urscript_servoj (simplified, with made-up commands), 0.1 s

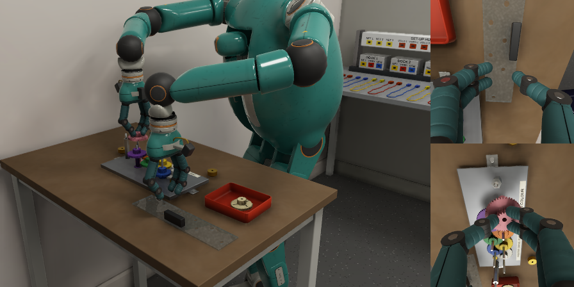R joints 95 18 -80 70 88 -82 -134, 481 64 109, -1 0 -100, -91 -41 1, 9, tips 0 -13 145, 12 13 147, -12 13 146. L joints 59 69 -55 86 -99 81 53, 491 379 65, -1 0 -100, 91 41 -1, 27, tips 0 22 145, 12 -21 147, -12 -22 146. Torso joints 472. Base. Camera 741 1223 506, -38 -86 -35, -92 40 0
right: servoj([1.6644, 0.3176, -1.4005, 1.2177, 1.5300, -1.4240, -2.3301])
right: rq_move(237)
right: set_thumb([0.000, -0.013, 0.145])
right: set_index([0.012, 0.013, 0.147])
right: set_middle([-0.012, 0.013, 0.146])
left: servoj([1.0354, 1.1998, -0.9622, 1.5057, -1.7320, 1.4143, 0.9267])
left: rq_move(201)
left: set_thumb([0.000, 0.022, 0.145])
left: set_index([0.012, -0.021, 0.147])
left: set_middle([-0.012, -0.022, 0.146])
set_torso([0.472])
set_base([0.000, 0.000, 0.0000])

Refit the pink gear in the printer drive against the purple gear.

right: rq_move(255)
right: set_thumb([0.000, -0.005, 0.142])
right: set_index([0.012, 0.005, 0.144])
right: set_middle([-0.012, 0.008, 0.144])
left: servoj([1.0032, 1.2241, -0.9567, 1.4427, -1.7191, 1.3801, 0.8359])
left: rq_move(200)
set_base([0.000, 0.000, -0.0001])
